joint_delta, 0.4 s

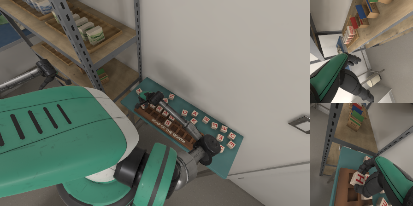R joints 56 39 -67 117 52 -64 22, 416 11 82, -2 4 -100, 64 77 1, 31, tips 15 22 124, 24 68 126, 7 69 125, -10 42 56, -22 42 51. L joints 72 116 -68 135 54 -89 23, 266 546 220, -43 57 -70, -90 -35 27, 96, tips 15 12 123, 21 -106 124, 4 -106 125, -13 -107 122, -28 -104 102. Torso joints 308. Base. Camera -17 -186 879, 50 14 -85, 35 -94 5

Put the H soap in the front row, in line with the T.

R509558510460718547170485t501516496i499491498m499493498r500500500l501499501
